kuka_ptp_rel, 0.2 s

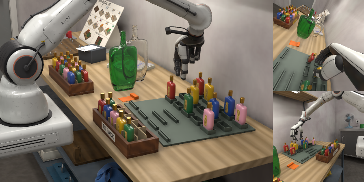R joints -3 45 71 23 67 -107, 745 163 162, -2 0 -100, 33 94 -1, 25, tips 22 43 177, 33 90 178, 9 89 177, -14 57 94, -30 56 84. Torso joints 538. Base. Camera -211 -1328 742, 42 84 -35, 89 -45 0

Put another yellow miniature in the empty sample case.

PTP_REL {A1 0.15, A2 7.02, A3 -12.29, A4 -3.62, A5 4.57, A6 2.91}
GRIP(25.1)
